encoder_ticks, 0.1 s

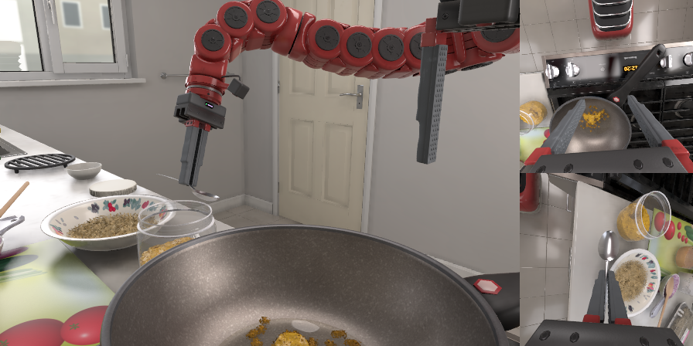R joints 88 25 -26 8 10 -33 51, 583 -550 1000, 39 18 -91, 92 1 39, 5. L joints -79 37 31 3 -19 -37 11, 585 -105 1107, 0 0 -100, 0 100 0, 80. Torso joints 739. Camera 924 -2 1176, -65 -71 -26, -73 68 -1
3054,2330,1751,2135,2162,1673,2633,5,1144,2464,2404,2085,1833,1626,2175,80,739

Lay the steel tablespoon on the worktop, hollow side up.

2960,2359,1844,2086,2254,1701,2622,0,1143,2464,2405,2085,1835,1627,2175,80,741
